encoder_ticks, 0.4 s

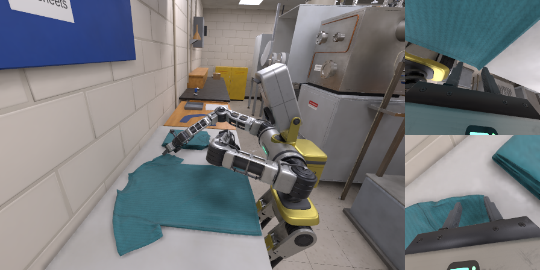R joints 102 34 -123 78 -121 59 -89, 647 -302 890, 58 -35 -73, -51 -86 0, 51. L joints 98 -14 -98 90 -56 68 -68, 195 -179 914, -44 -12 -89, 28 -96 0, 43. Torso joints 355. Base. Camera 365 760 1501, 4 -91 -41, -100 -6 4
3208,2438,645,2935,667,2716,1039,51,3163,1884,935,3068,1407,2827,1275,43,355,0,0,2048

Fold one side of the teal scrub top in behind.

3194,2435,642,2929,655,2706,1050,48,3139,1832,920,3028,1396,2812,1275,43,355,0,0,2048
